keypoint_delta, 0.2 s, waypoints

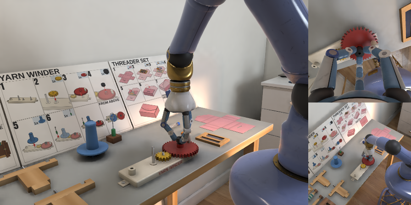R 71 316 739, 0 100 1, 98 0 -20, 19, tips 0 -17 145, 14 10 146, -16 9 146. Base. Camera 378, -1 26 96, 100 3 0

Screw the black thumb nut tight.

R499498501516500501485500500t500514493i481488488m519488488 B500500500
